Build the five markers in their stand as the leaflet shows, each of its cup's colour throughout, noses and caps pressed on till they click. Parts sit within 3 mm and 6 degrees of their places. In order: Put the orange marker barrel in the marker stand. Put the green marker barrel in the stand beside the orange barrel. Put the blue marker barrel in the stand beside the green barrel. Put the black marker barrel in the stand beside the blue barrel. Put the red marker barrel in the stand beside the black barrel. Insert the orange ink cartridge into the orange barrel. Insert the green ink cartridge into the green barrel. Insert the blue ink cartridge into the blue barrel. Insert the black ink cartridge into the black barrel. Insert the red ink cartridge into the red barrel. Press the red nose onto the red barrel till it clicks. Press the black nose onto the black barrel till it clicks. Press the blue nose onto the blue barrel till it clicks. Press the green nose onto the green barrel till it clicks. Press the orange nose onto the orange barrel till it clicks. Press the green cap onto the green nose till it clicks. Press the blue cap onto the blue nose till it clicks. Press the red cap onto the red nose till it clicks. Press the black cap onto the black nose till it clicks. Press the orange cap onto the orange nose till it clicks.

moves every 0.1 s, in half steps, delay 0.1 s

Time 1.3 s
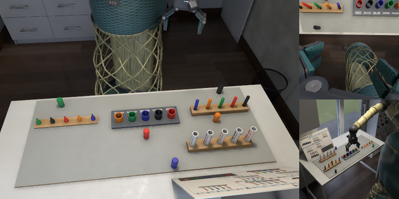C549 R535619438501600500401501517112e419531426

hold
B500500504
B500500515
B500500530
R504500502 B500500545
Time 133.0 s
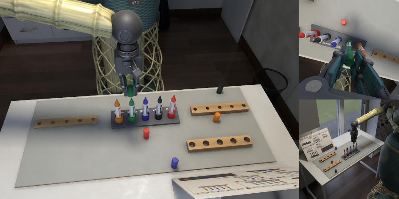C549 R488643385500600501401501489019e371562399

R504532502
R503538500
R503534500
R501530502e502522493
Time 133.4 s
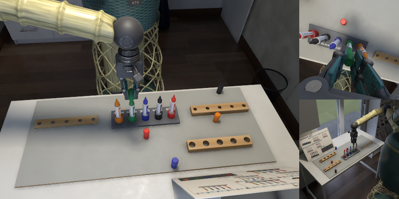C549 R489649385500600501401500489019e372564398

R500526500e501520494
R500526500
R500526500
R501518502
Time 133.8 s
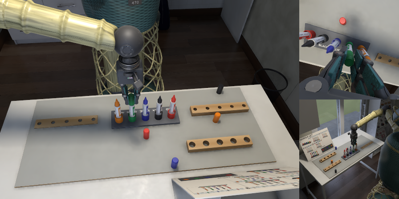C549 R489655385500600501401501489019e372568396

R500512503
R498496501500500500500
R500478500
R500476500
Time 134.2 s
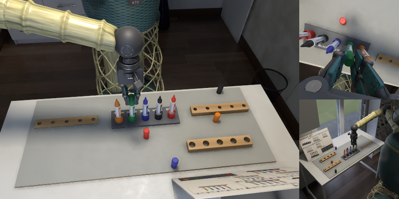C549 R489655385501600500401501489019e372567397

hold
hold
hold
hold
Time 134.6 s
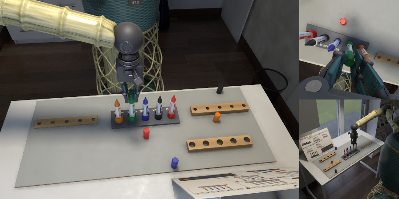C549 R489652385501600500401501489019e372566397

hold
R502498503
hold
hold
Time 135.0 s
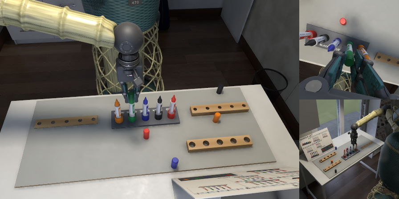C549 R489652385501600500401501489019e372566397

R502508499
R502516499
R500514500
R501508502500500500524
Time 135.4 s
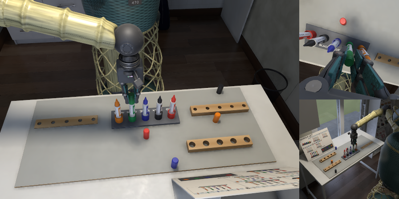C549 R489654385501600500401501489019e372567397

hold
hold
R500500500
R500496500
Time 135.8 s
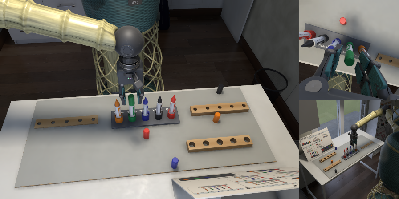C549 R489655385501600500401501489044e373567397

R500476500
R503454498
R508444491
R514446485
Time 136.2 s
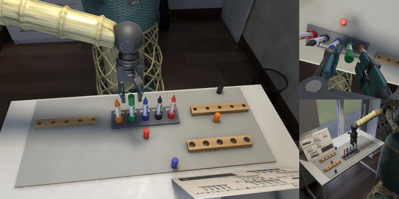C549 R489650385501600500401501489044e372565397

R521464475
R528484464e530500487
R540512450
R550534436
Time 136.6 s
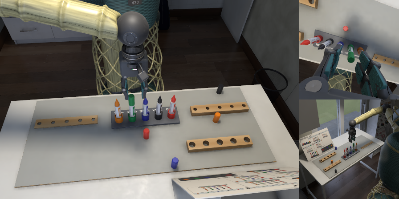C549 R493642379501600500401501489043e376562397

R555548430
R557552428
R556554431
R556554431
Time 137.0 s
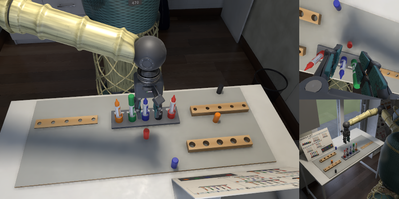C549 R505651364500600501401500489043e390566390

R557556428
R557556428
R553552431
R550548436
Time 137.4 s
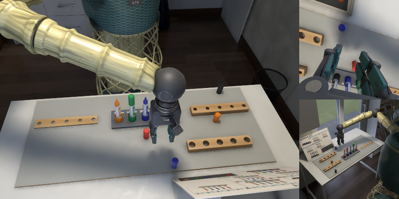C549 R517663349500600501401500489043e406574385

R541542447
R533532461
R516516478
R505504494
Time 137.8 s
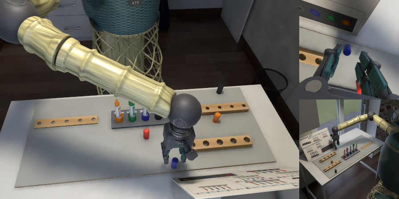C549 R526672337500600501401500489043e419581383

hold
hold
R502532506
R504556509
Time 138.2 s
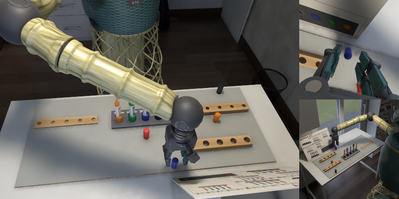C549 R527673336500600500401501489043e420581383

R502546506
R501518502
R501504502
hold
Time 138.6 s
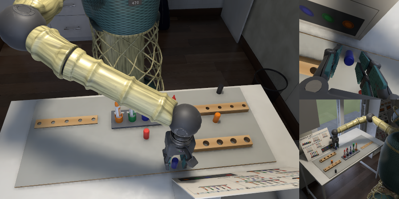C549 R527681337500600500401500489044e421586382

R500500500500500500460
R500500500500500500460
R501500502500500500460
hold
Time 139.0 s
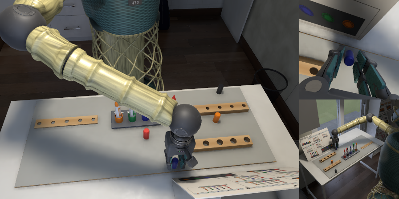C549 R527681337501600500401501489020e421586382

R500496503
R496480505e488494501
R492462513e480484503
R484448532
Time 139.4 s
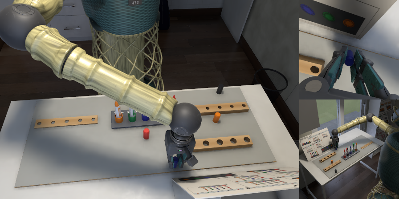C549 R527680338501600500401501489019e421585382

R475440551
R468438564
R464442569
R463444572
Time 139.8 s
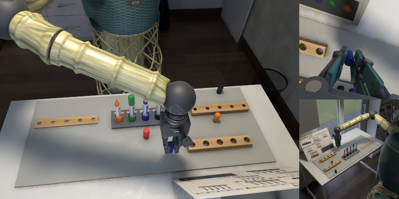C549 R522668348501600499401501489019e411577384

R463444572
R462444573
R463444575
R463444575
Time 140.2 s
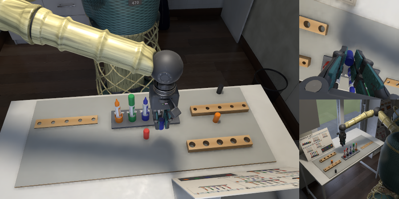C549 R514656363501600499401501489019e399568388

R463446572e453474520
R464452569
R468466564
R475488551
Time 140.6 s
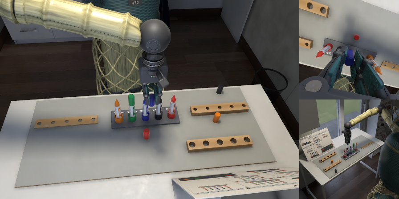C549 R506644379501600499401501489019e388561392

R485508533
R493510515
R498504504
hold
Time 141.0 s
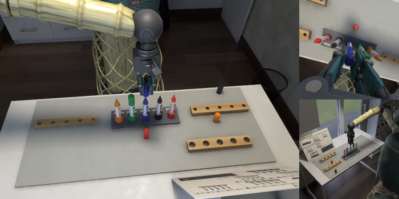C549 R502644386501600500401501489019e384560394

hold
R502514499
R502528499
R500534500
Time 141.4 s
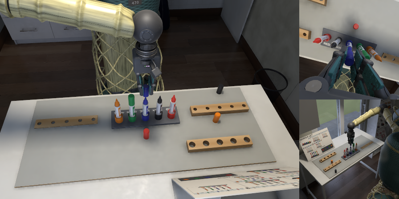C549 R502645386501600500401501489019e384561394

R501534502
R501530502
R500526500
R500526500
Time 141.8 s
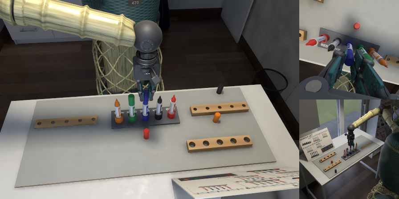C549 R502652386500600500401500489019e385564393

R501526502
R500518503
R500514500
R499496498
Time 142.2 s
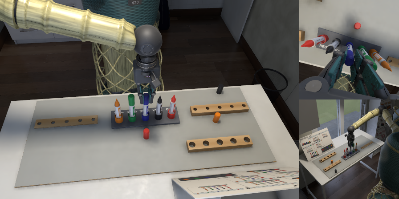C549 R502655387500600500401500489019e386565392

R499480498e492498503
R498478501
hold
hold
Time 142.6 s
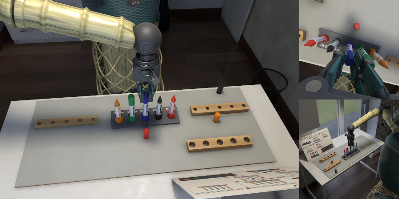C549 R501652386501600501401501489019e384565392

hold
hold
R501498502
R501502502
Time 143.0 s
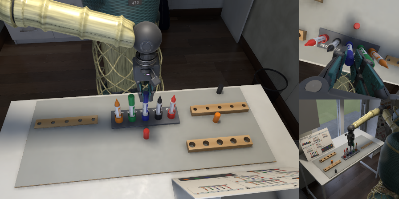C549 R501652386501600500401501489019e384565393

R503512500
R502516499
R500510500
R500504500500500500524
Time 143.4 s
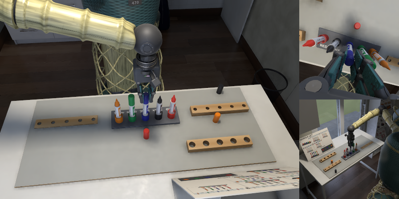C549 R502654386500600500401500489019e385565392

hold
R501500502
hold
hold
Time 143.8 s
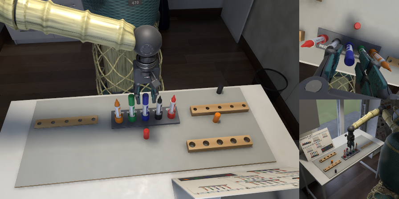C549 R502655386500600500401500489043e385566392

hold
R500492500500508500500
R500480500500522500500
R500466497500534500500
R501460494500536500500
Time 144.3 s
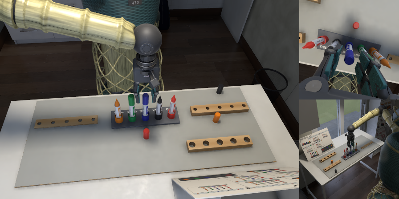C549 R502653386501600500400501497043e385564392

R502460489500536500500
R501468484500536500500
R499478478500536500500
R501488474500536500500
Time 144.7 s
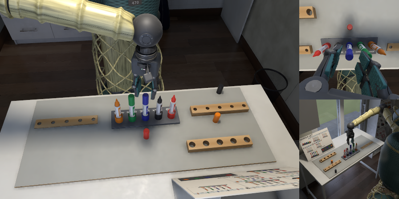C549 R502645384501600500403501525043e384559394

R501498467501536502500e508502497
R500508460501538502500e506508495
R501522454500536500500
R501534454497536500500
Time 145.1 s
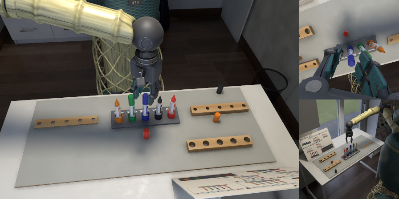C549 R502644377500600501414500551043e385559394

R500546460498536501500
R501556467500536500500
R501562477500536500500
R499564486497536500500
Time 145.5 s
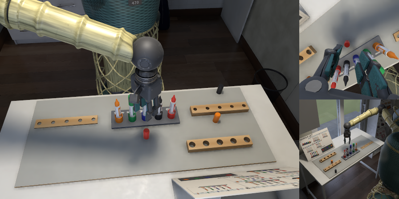C549 R502654368500600501431500572043e388563392

R500560493497536500500
R500554497500536500500
R500546500500536500500
R500538500500536500500e505520494
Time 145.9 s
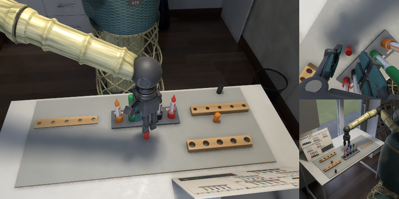C549 R502667366500600501454500589043e391568390

R501522502499528498500
R501510502
hold
R501498502500500500500
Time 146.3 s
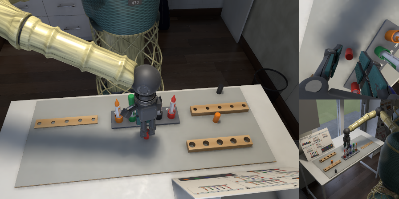C549 R501673366501600500472500596043e392570389

R500498500
R503516500
R508546504
R509552506
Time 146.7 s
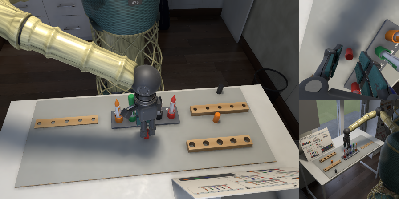C549 R502674366501600500472500596043e392571389

R504530502
R498510501
hold
hold
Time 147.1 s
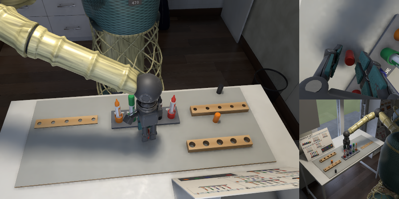C549 R503682366501600500472500596043e394574387

R503500500500500500460
R501498502500500500460
R500498500500500500460
hold
